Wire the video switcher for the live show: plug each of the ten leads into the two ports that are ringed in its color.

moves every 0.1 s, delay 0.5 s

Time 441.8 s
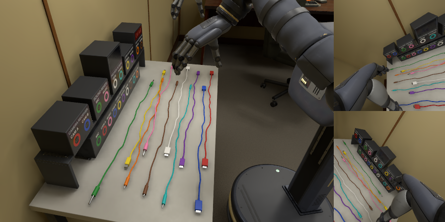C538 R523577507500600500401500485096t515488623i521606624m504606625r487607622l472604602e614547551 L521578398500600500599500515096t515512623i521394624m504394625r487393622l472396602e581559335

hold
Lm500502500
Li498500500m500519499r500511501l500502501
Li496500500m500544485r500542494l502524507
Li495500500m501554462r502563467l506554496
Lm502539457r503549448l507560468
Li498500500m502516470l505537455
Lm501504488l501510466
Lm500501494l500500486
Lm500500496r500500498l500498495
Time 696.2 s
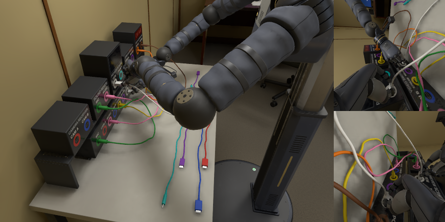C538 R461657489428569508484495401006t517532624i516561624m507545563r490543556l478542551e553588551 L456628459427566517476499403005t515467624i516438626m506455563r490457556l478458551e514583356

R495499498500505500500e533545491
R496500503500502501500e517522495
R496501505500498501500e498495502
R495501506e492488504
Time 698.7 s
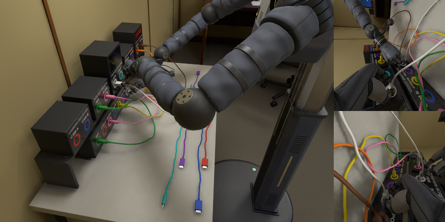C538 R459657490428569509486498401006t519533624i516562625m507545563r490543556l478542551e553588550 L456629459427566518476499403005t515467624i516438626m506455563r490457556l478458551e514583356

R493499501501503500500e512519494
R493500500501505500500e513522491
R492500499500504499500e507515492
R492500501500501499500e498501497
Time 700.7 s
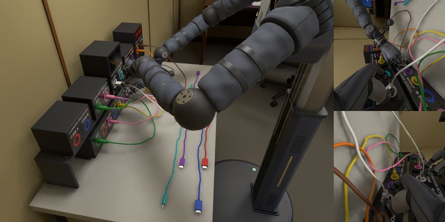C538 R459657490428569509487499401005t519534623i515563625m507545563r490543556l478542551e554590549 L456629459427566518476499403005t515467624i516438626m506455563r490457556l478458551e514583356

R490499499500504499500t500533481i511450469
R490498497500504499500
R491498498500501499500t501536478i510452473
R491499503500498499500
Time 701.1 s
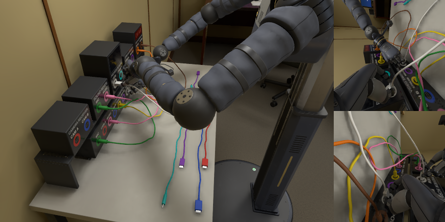C538 R458657491428569507491501400003t520538622i515567625m507545563r490543556l478542551e552587550 L456629459427566518476499403005t515467624i516438626m506455563r490457556l478458551e514583356

R491499506500496499500e487484502
R491499507500496499500e495494500
R491499503501500499500e493494499
R491498498500503499500t500532480i511449472e488488498 Lt502467485
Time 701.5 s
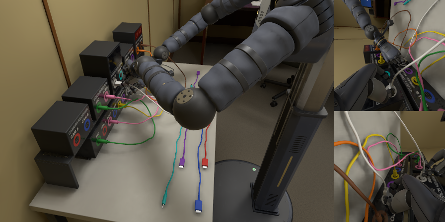C538 R458657490428568510487500401002t521539622i515567625m507545563r490543556l478542551e552588550 L456629459427566517476499403005t515468624i516438626m506455563r490457556l478458551e514583356

R491497489498502499500e500509492
R490498493499504499500e518532488
R491499500500503498500e515525491
R491499504501499498500e501504497
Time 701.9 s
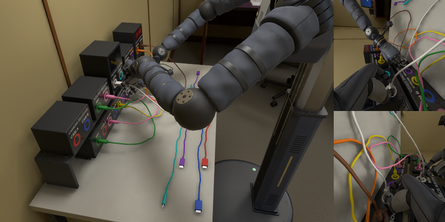C538 R458657491427568506492500400000t522542620i514570625m507545563r490543556l478542551e550584551 L456629459427566518476499403005t515467624i516438626m506455563r490457556l478458551e514583356

R491499505501496499500e496495500
R491499506500496499500e497497500
R491499504500499499500
R491498501500502499500
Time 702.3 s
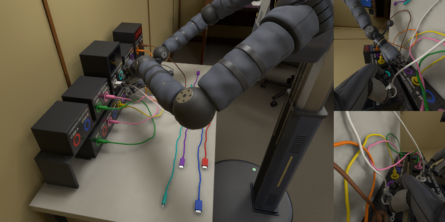C538 R458657490427568510487500401000t524542620i515569625m507545563r490543556l478542551e552588549 L456629459427566517476499403005t515468624i516438626m506455563r490457556l478458551e514583356

R491498500500503498500
hold
hold
hold
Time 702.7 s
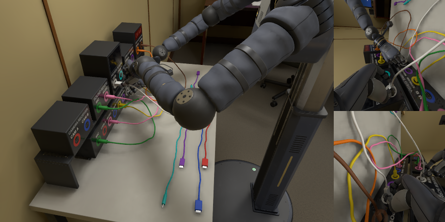C538 R458657491427568506492501400000t524544619i514571625m507545563r490543556l478542551e554590549 L456629459427566518476499403005t515467624i516438626m506455563r490457556l478458551e514583356

R493499502500499499500t497527484i510450475
R494499503500498499500t496521489i509456481m500500499
R496499503500498498500t495514494i507462487
R497499503500498498500t494511496i506466489
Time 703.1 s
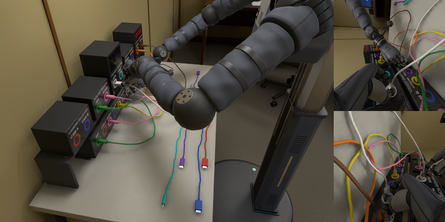C538 R458657491427568508489501401000t524544620i514571625m507545563r490543556l478542551e553589549 L456629459427566518476499403005t515467624i516438626m506455563r490457556l478458551e514583356

R498500504t494510496i505469490
R498501505t495511496i505474492
R499500504t496511496i504477493
R501500503t497511496i503479494m500500501
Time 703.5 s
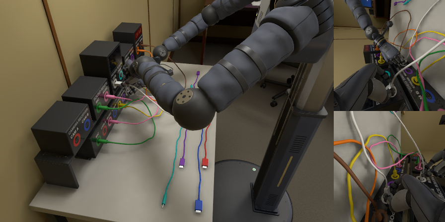C538 R458657491427568507491501400000t524544620i514571625m507545562r490543556l478542551e553589550 L456629459427566518476499403005t515467624i516438626m506455563r490457556l478458551e514583356

R505500502t498511495i502481494
R508500501t501513495i503482495e502494507
R510500500i503483495e503495507
R509499499t502511496i502487496e505498505
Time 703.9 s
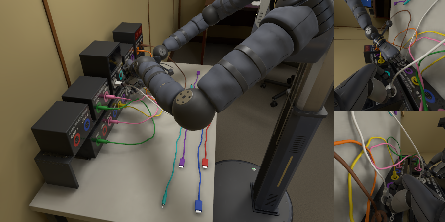C538 R459657491427568505493500400004t521538623i515567626m507545562r490543556l478542551e554589550 L456629459427566518476499403005t515467624i516438626m506455563r490457556l478458551e514583356

R505500499t500507498i501492498e504500503
R501500499t499505499i500493499e501500501
Rt499505499r500500501l500500501
Rm500500501
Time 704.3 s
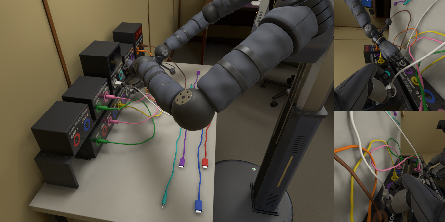C538 R462656491428569506493501400005t519535623i515565626m507545563r490543556l478542551e555587552 L456629459427566518476499403005t515468624i516438626m506455563r490457556l478458551e514583356

Ri501493498
hold
R499502500
hold
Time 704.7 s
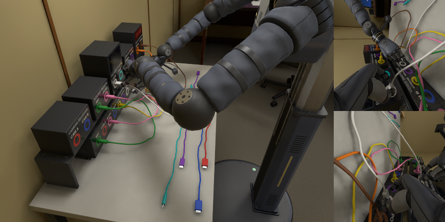C538 R464656491428569506493501400007t519534624i515565626m507545563r490543556l478542551e556587554 L456629459427566518476499403005t515467624i516438626m506455563r490457556l478458551e514583356

hold
R498501501
hold
R499501500
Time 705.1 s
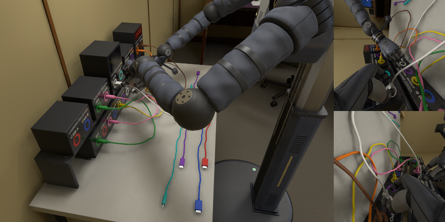C538 R464656491428569506493501400007t519533624i515565626m507545564r490543557l478542552e556587554 L456629459427566518476499403005t515467624i516438626m506455563r490457556l478458551e514583356

hold
L497500500t500483494i503519493
L499500500t501500500i500501500
L501501500500500500500t500501500i500499500
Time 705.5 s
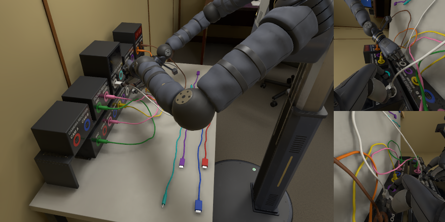C538 R463656491428569506493501400007t519533624i515565626m507545564r490543557l478542552e556587554 L456629459427566518476499403005t515467624i516438626m506455563r490457556l478458551e514583356

Lt500502500i500497500
L502500499t500503500i500497500
L506498499t500506500i500494500m500500502r500501502l500501501
L514496498500498500500m500501505r500504503l501503503
